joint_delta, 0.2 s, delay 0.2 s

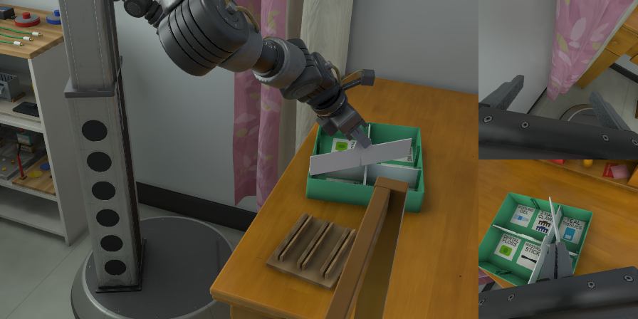R joints 20 61 -64 106 -8 -34 -108, 475 -362 902, 62 16 -77, 25 -97 -1, 2. L joints -58 30 -17 103 23 5 -158, 129 363 831, 77 -4 -64, -6 -100 -2, 110. Torso joints 930. Base. Camera 150 -1378 1526, 6 84 -54, 100 -7 0

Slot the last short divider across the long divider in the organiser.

R521338510499543234548498 B500500500
